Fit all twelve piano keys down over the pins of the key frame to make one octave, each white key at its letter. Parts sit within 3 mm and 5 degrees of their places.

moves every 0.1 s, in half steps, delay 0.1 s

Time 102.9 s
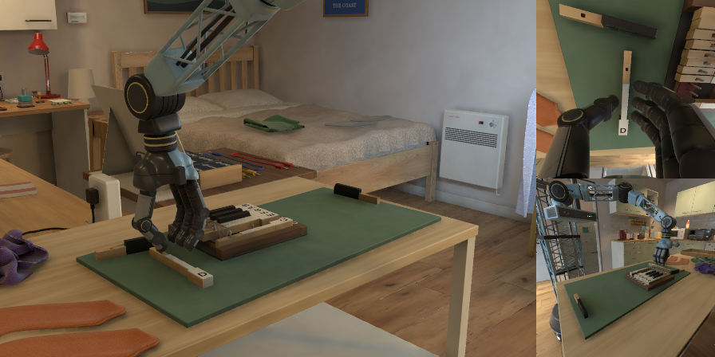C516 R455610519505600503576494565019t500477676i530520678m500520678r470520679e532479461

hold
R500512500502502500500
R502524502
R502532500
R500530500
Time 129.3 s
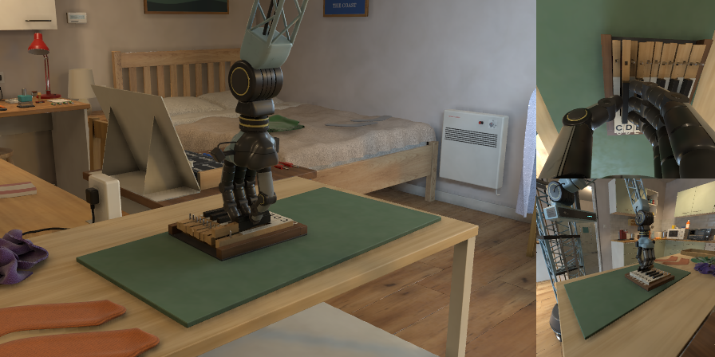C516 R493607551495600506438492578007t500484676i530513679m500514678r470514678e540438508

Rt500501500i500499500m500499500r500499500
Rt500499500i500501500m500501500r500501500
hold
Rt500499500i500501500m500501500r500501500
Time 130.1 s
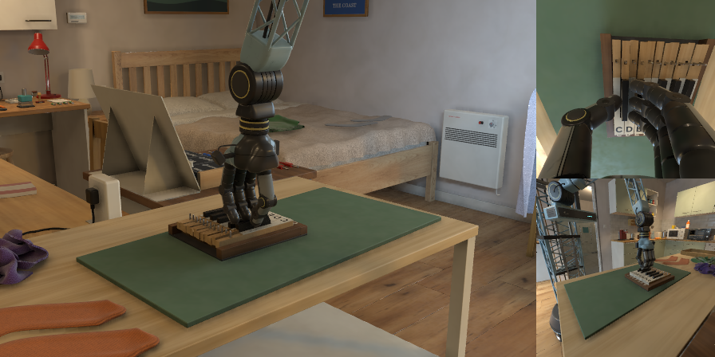C516 R493608551495600506438492578012t500481676i530516679m500516678r470517678e540439508

Ri500502499
hold
hold
R500488500
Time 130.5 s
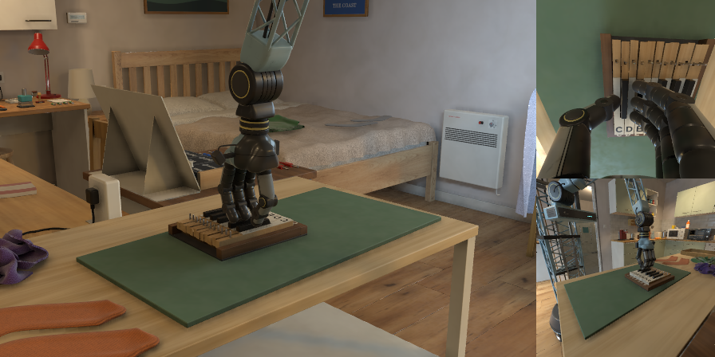C516 R493608551495600506438492578016t500479676i530519678m500519678r470519678e540438508

R500474500t500496500i500503500m500504500r500503500
R500456500t500493499i500507500m500507500r500506500e512470482
R504442498t500499499i500501500m500501500r500501500
R516424492t500498500i500502500m500502500r500502500
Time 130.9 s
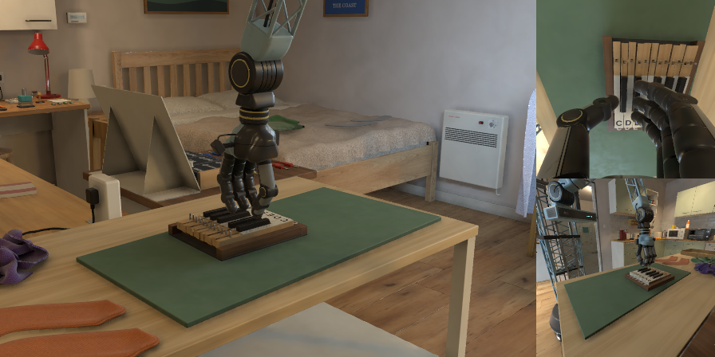C516 R493601551495600506438492578024t500475676i530523678m500523678r470523678e541435506

R530412484t500496500i500504500m500504500r500504500
R536412482t500492500i500508500m500508500r500508500
R532420484t500490500i500509500m500509500r500509500
R524440488r500507500
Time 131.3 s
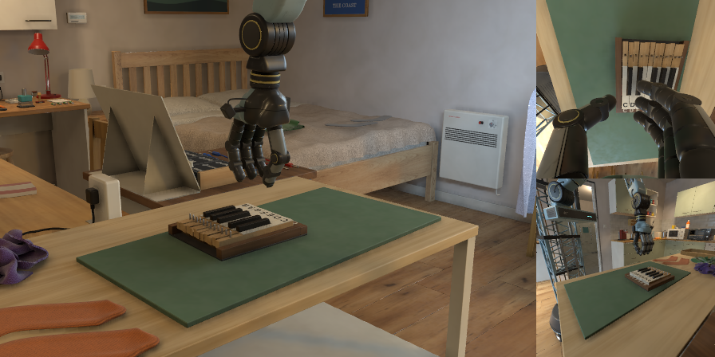C516 R499583548494600507438491578034t500471676i530528678m500528678r470528678e550419502

R516462492m500504500
R508484498
hold
R500500500
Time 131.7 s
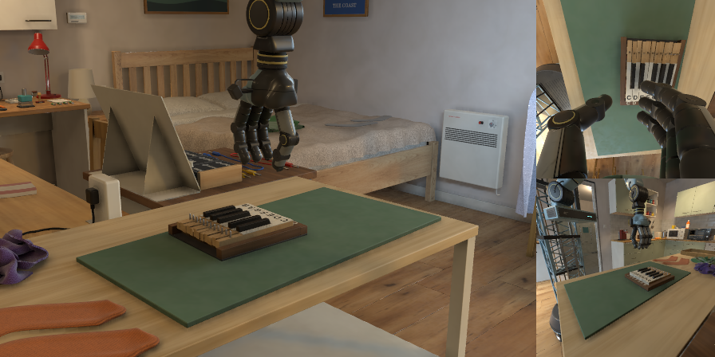C516 R501576546494600506438492578045t500465676i530533678m500533678r470533678e555411499

hold
hold
hold
hold
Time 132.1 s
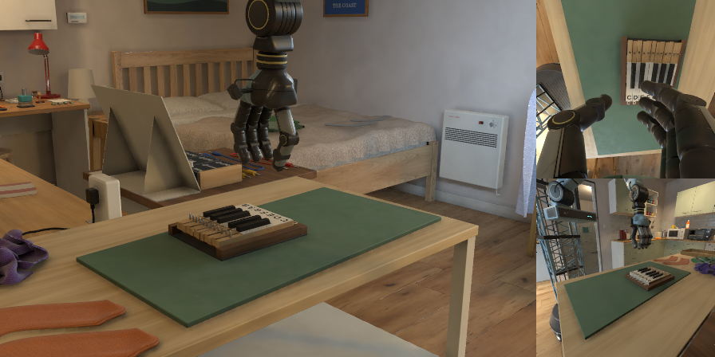C516 R501576546495600506438492578045t500465676i530533678m500533678r470533678e555411498

hold
hold
hold
hold
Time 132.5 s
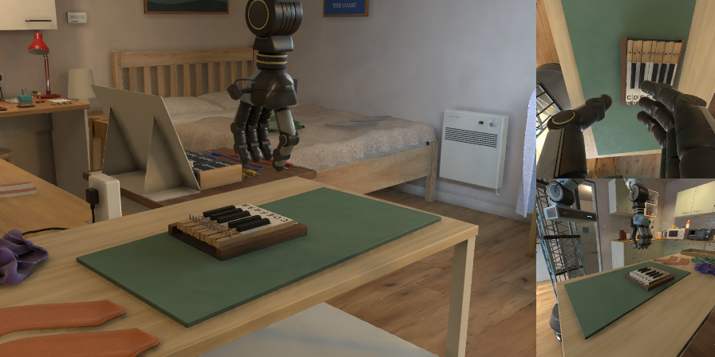C516 R501576546495600506438492578045t500465676i530533678m500533678r470533678e555411498

hold
hold
hold
hold
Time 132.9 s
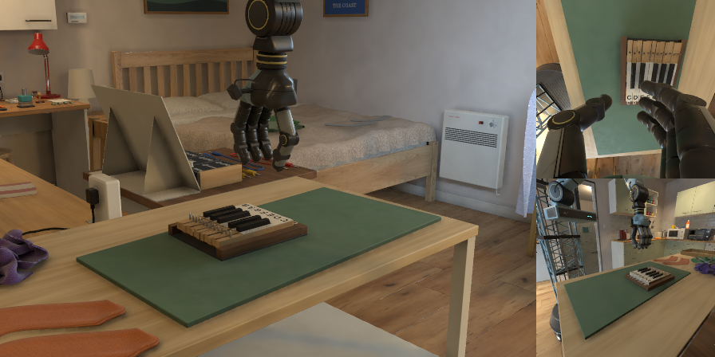C516 R501576546495600506438492578045t500465676i530533678m500533678r470533678e555411498

done
